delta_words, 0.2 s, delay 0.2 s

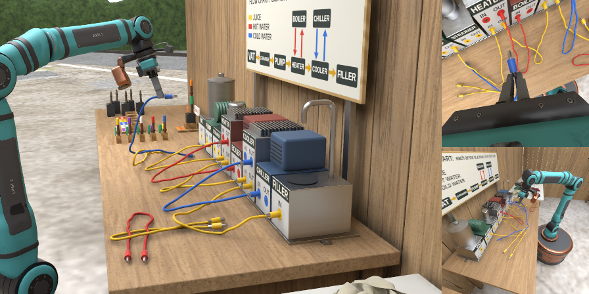R -208 239 1693, 31 95 -7, 4 -9 -100, 8. Base. Camera 536, 0 24 97, 100 1 0

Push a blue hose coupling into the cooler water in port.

R left 14 up 78 near 89 tipnear 2 ccw 4 close 8 B500500500
